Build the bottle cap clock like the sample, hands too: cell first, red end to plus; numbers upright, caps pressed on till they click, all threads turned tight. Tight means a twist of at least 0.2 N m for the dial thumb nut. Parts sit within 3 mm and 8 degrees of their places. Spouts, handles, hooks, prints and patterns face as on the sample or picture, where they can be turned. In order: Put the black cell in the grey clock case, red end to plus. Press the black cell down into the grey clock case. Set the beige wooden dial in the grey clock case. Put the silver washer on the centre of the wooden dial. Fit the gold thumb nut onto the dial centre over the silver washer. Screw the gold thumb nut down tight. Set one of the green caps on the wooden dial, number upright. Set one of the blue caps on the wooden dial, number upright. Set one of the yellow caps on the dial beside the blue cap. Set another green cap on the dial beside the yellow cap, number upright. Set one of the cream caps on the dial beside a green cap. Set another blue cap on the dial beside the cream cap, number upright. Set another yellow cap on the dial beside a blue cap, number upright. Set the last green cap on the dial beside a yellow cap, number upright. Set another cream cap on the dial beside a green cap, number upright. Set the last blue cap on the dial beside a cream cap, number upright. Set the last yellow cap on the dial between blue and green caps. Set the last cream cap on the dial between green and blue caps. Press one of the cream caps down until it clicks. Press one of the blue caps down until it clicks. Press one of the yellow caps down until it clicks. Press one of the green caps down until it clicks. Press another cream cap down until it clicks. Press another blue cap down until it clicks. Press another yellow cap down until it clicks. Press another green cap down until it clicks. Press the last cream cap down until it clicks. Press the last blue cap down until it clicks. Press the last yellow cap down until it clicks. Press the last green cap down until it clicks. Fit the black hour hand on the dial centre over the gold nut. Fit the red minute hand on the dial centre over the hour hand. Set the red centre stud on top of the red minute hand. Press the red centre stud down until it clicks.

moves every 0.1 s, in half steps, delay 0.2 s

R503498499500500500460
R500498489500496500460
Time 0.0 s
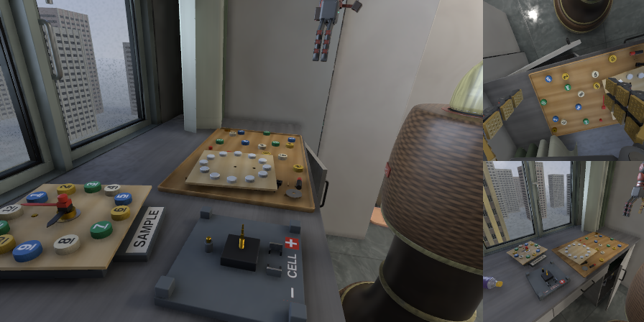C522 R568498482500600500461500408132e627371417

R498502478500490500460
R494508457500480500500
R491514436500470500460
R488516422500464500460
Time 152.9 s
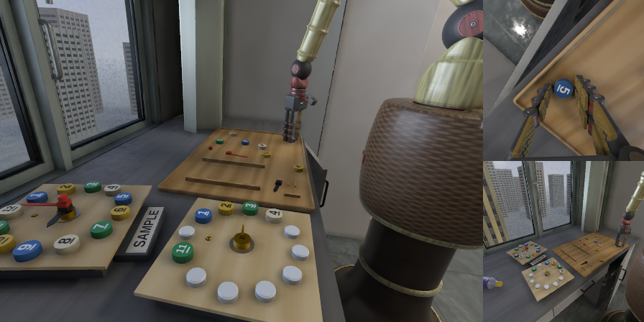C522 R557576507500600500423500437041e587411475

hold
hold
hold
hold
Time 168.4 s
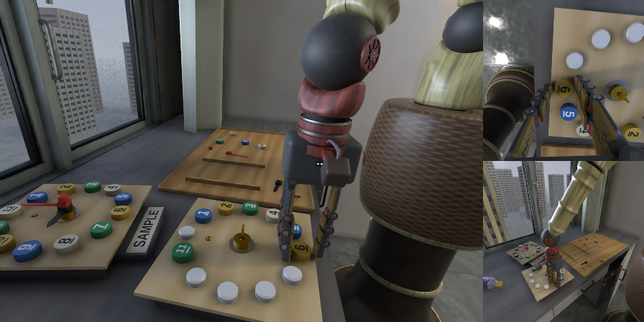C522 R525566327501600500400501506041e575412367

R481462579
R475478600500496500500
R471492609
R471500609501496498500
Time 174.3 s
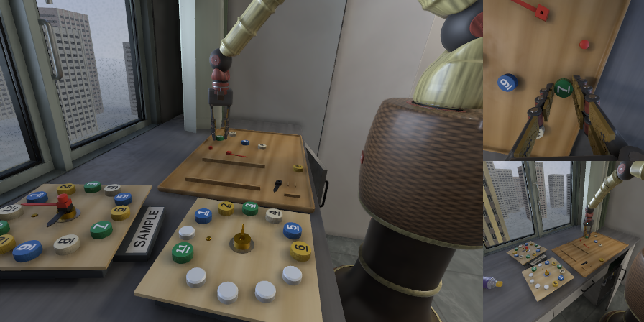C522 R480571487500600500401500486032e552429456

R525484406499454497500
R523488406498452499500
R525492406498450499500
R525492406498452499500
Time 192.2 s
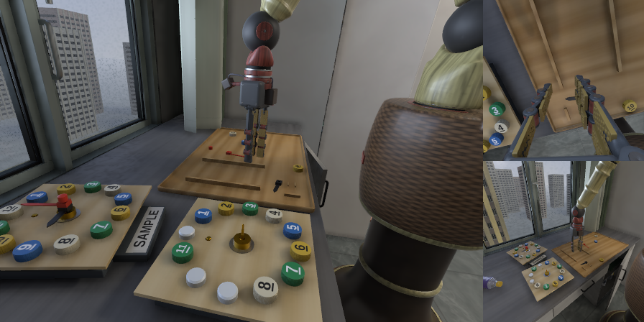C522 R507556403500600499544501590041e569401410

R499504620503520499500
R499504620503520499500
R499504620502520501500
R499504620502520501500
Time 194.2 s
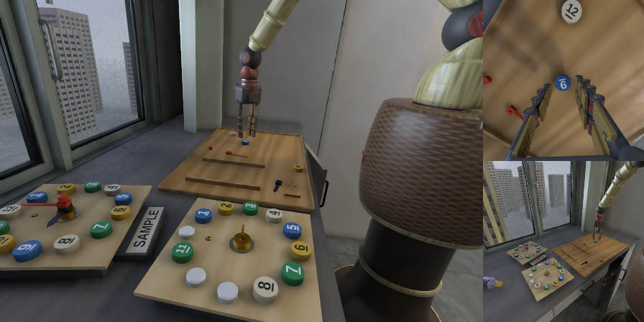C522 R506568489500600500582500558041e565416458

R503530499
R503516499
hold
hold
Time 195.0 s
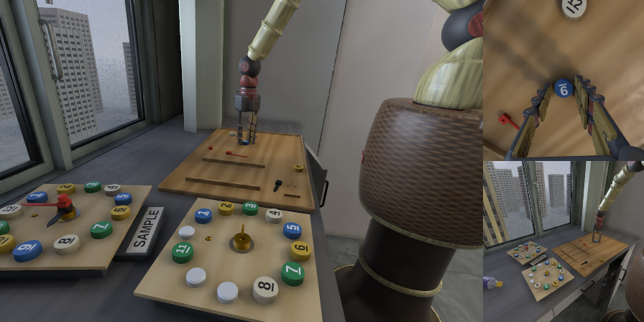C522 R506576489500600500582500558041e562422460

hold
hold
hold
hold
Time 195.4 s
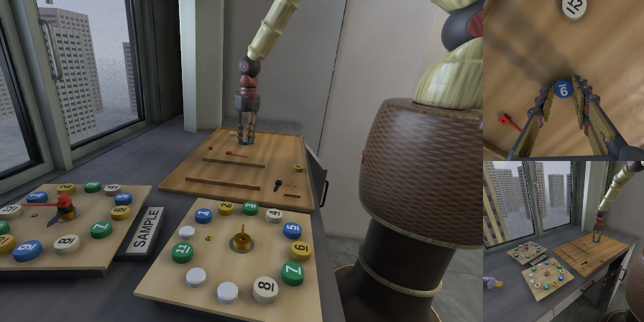C522 R506576489500600500582500558032e561421460

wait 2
R503484499
R503466497500502500500
R500448483499506502500
R500440463500512500500
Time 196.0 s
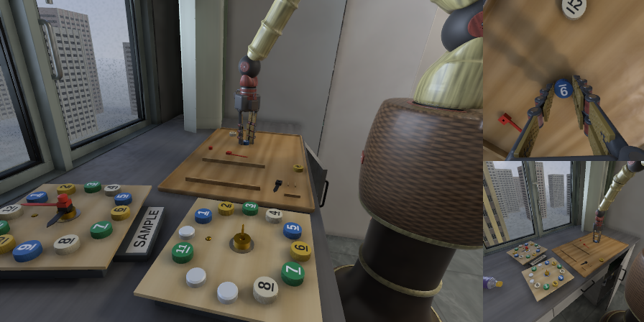C522 R506575489500600500582500558031e562421460

R499446437500524500500
R497460417500532500500
R498476404498538499500
R497482402498538499500
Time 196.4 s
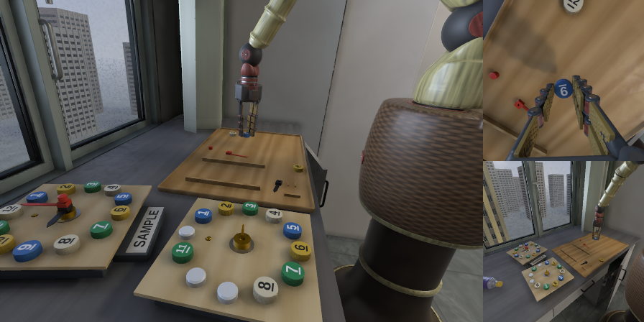C522 R505564482499600500587500550031e565412454

R497486402498540499500
R497488400500540500500
R497490402500540500500
R498490402498538499500
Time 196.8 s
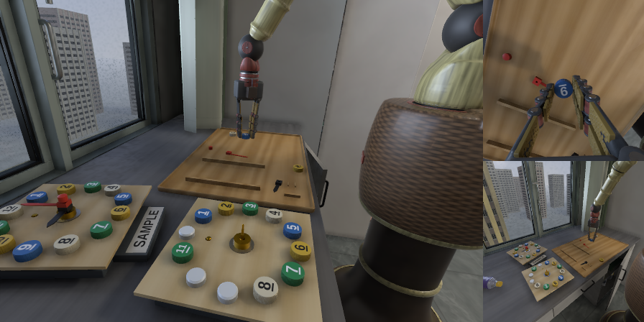C522 R504561462500600500597500524031e565407442

R498488402497538501500
R498488402497540501500
R497488402498540499500
R495488401498538499500
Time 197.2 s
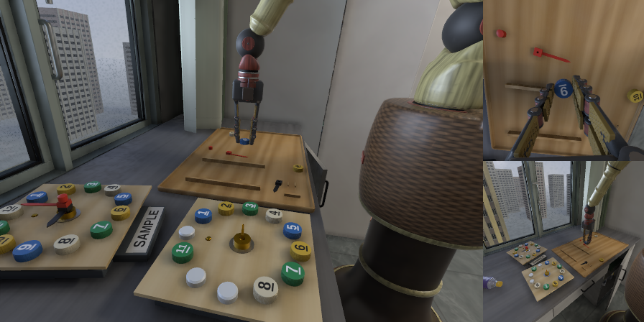C522 R503559441500600501600500497031e565405431

R497488402498538499500
R498488402499540502500
R498488402499540502500
R498488402497540501500
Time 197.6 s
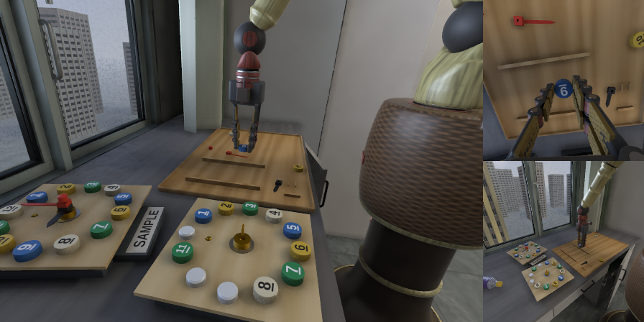C522 R502557421500600501595500469031e565403419

R497488402498538499500
R496488403498538499500
R497488402498540499500
R497488402497540501500
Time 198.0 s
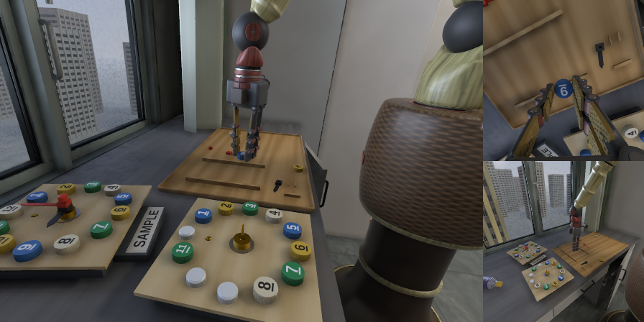C522 R501556400500600501583501444031e566403408

R497486402499540502500
R497488402499538502500
R498488402498538499500
R497488402498540499500
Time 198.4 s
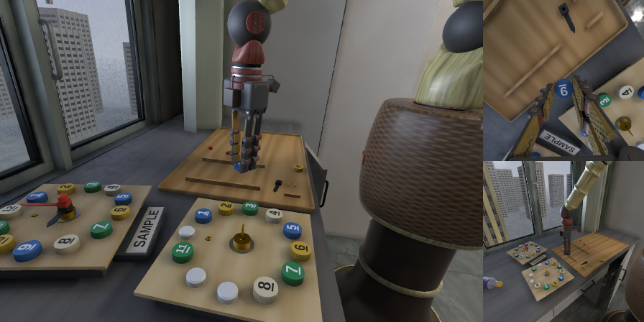C522 R500554379500600501564501423031e566404397

R496488403498540499500
R497488402497538501500
R498488402497538501500
R497486402499540502500
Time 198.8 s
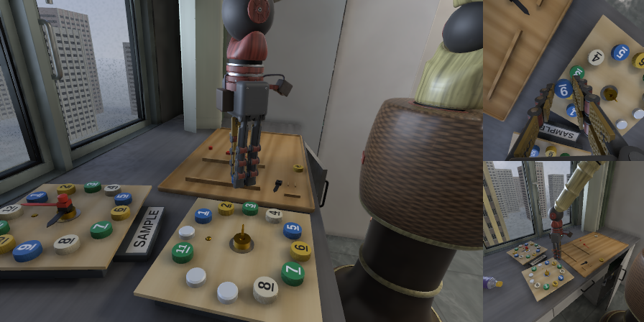C522 R499552359500600501540501408031e566406387

R498488402500540500500
R497488402498538499500
R497490402497538501500
R498492404497540501500
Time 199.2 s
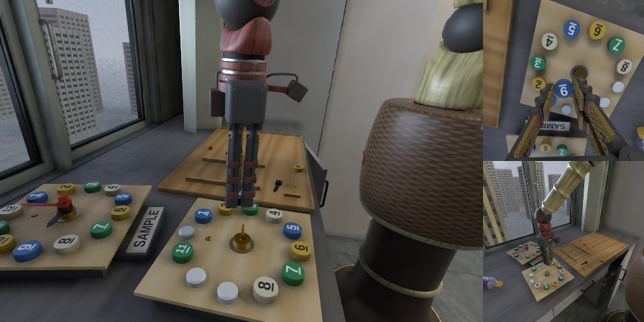C522 R498550338500600501513501401031e567410376

R500504405499540502500
R499518411499538502500
R499538433497534501500
R499550461497526501500
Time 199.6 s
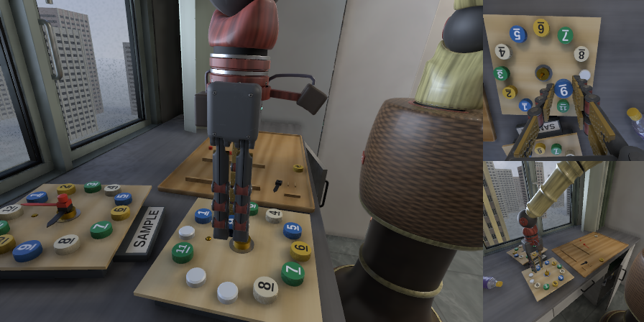C522 R497550318500600501484501401031e566416366

R502546486497516501500
R503530499
R502512501
R504502501500500500500
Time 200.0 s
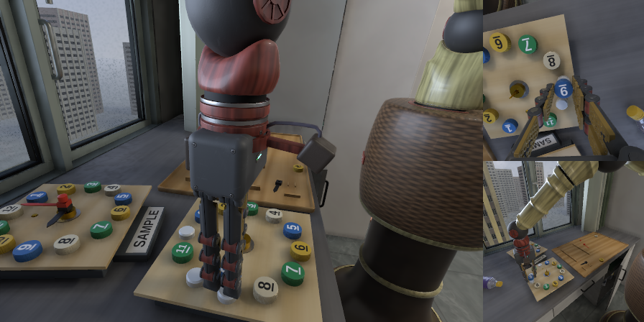C522 R497560308500600501466501406031e564426359

hold
hold
R501506503500498500500
R503514503
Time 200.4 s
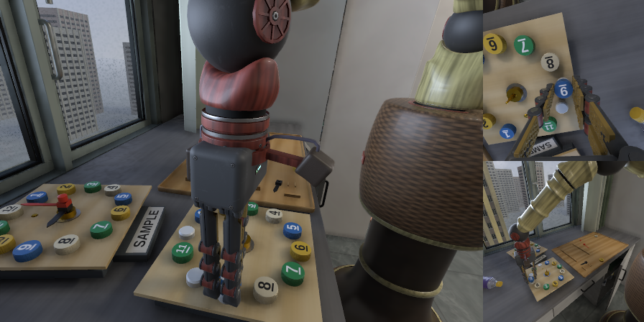C522 R497562307500600500465500406031e563427359

R503520503
R501516503499500502510
R504508501500500500509
R504500501
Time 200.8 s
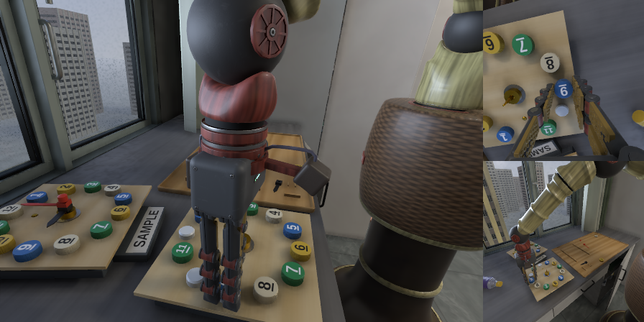C522 R497565308500600500466500406032e563429358

hold
hold
hold
hold
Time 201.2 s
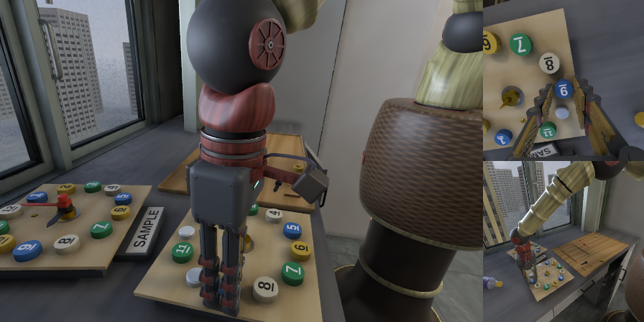C522 R497566308501600500466501406037e562430358

hold
R502482501
R504466501
R503442503
R506430511
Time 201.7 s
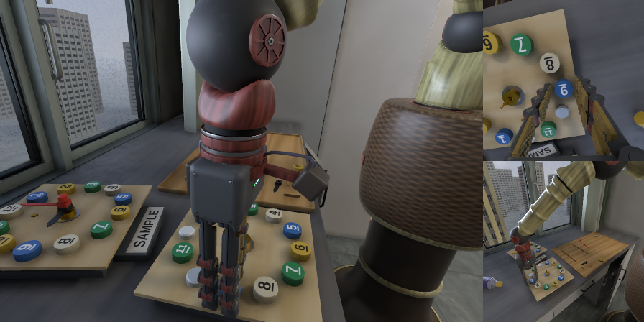C522 R496565308500600500466500406041e562430358

R514432529
R525450555
R536472581500502500500
R543486597
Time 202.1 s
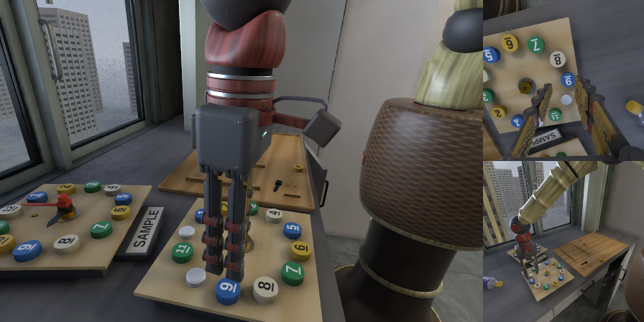C522 R498553312500600500466500406041e566421362

R547498607
R547504607
R545508607
R546508605503502499500
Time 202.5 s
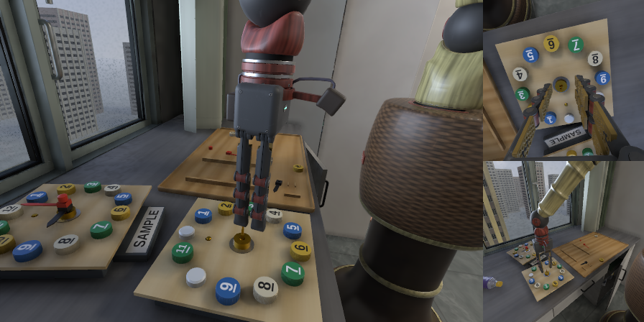C522 R506551332500600499465499406041e571409372

R548508606
R548506606
R545506607
R545506607500502500500
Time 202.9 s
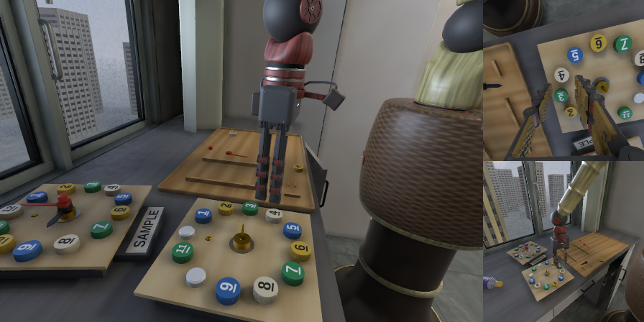C522 R516553353500600500464500407041e574402383

R546508605
R548508606503502499500
R546506605
R546506605
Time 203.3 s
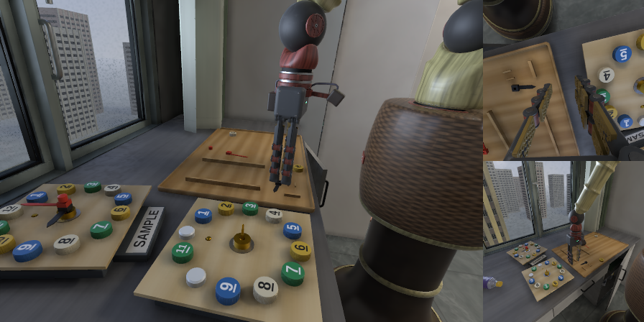C522 R525555375500600499463499407041e578397394

R545506607
R545508607502502501500
R545508607
R546508605
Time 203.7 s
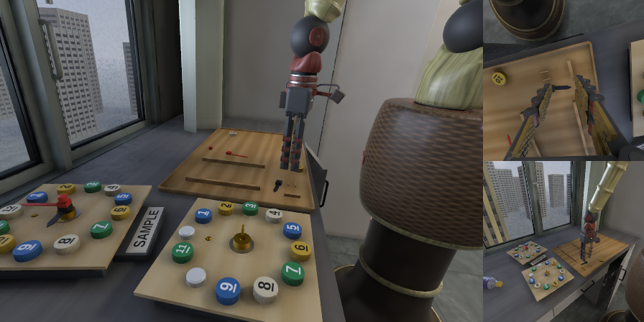C522 R534557397500600500463500407041e580394405

R544510604
R543518602503502499500
R536528586
R527534567
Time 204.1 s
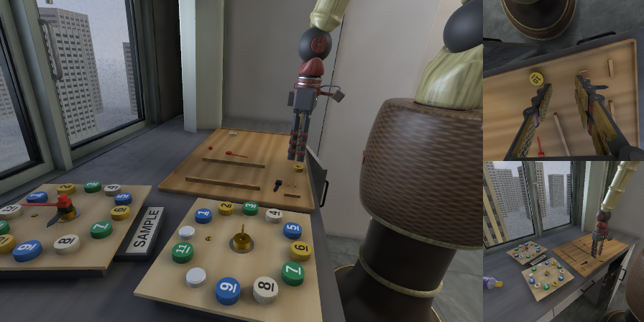C522 R543560418500600499462499407041e583393417

R517534539
R508528518
R502514505
hold
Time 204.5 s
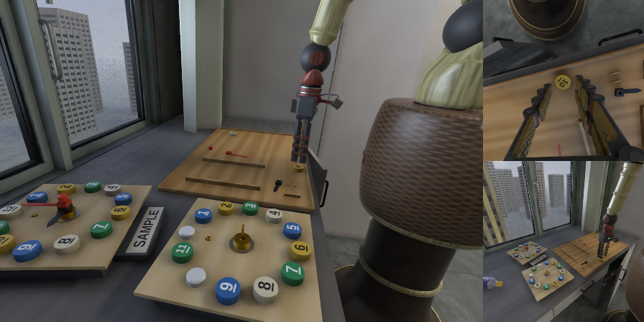C522 R548567430500600500461500408041e580397426

hold
hold
R502512501
R503528499
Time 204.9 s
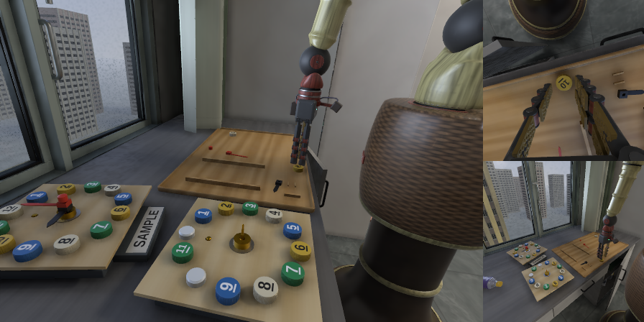C522 R548568430500600501461501408041e579399426

R503534499
R500526500
R502514501
hold
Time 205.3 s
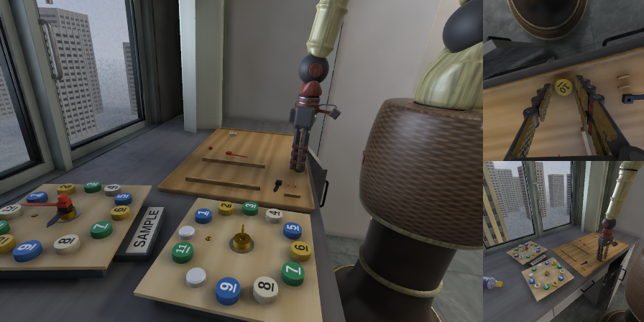C522 R547574430500600501461501408041e575403426

hold
R502496501500500500488
R502498501
Re487500506
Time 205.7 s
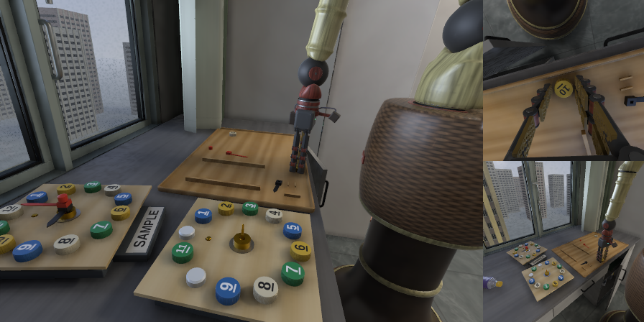C522 R548575430500600501461501408041e574404427

hold
hold
hold
hold
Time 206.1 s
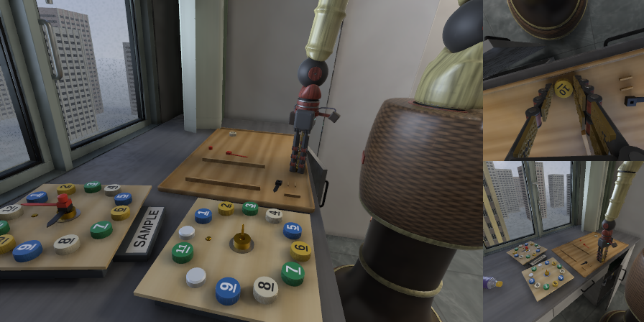C522 R548575430501600501461501408032e573404427

hold
R502482501
R501466498
R496448490499502502500
R490438477500504500500
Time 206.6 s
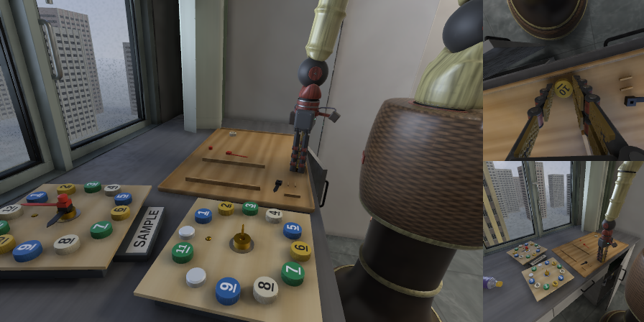C522 R548575430500600501461501408032e574404427

R475440449498508499500
R460452423498510499500
R449468406500512500500
R447478401500512500500
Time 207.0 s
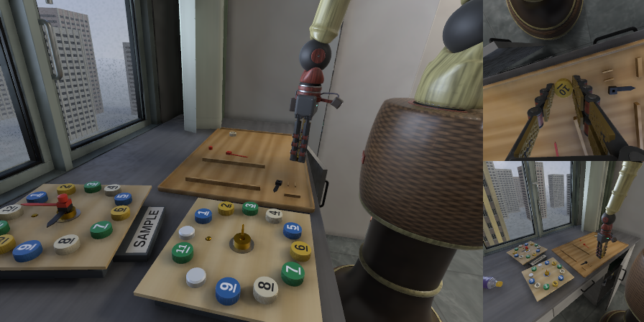C522 R545563425500600500459500409032e580395422

R448484399498512499500
R448484399498512499500
R448484399497512501500
R446484398497514501500
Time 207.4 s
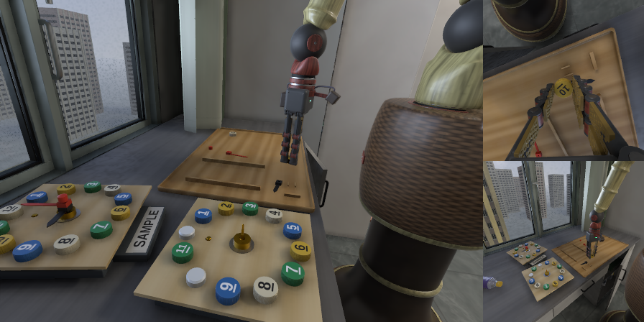C522 R534559405500600501451501413032e579394410

R448484399497514501500
R446484398497512501500
R448486399497512501500
R446484398497512501500
